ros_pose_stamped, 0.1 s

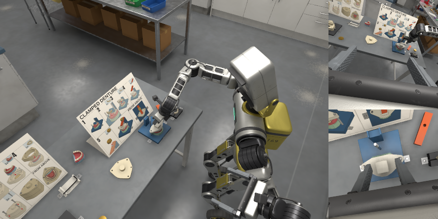R 498 -48 119, 35 -17 -92, -43 -90 0, 50. L 180 384 388, 83 -42 -37, -42 -90 10, 110. Base. Camera 326 665 1087, 12 -63 -77, -98 -17 -1
right_pose: {position: {x: 0.4983, y: -0.0485, z: 0.1192}, orientation: {x: 0.956, y: -0.214, z: 0.194, w: 0.045}}
right_gripper: {position: 0.0502}
left_pose: {position: {x: 0.1799, y: 0.3844, z: 0.3880}, orientation: {x: 0.815, y: -0.150, z: 0.536, w: 0.160}}
left_gripper: {position: 0.1100}
base: {forward: 0.0000, left: 0.0000, turn_left: 0.000}

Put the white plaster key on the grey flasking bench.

right_pose: {position: {x: 0.4999, y: -0.0402, z: 0.0933}, orientation: {x: 0.957, y: -0.211, z: 0.193, w: 0.042}}
left_pose: {position: {x: 0.1801, y: 0.3836, z: 0.3882}, orientation: {x: 0.815, y: -0.150, z: 0.536, w: 0.160}}
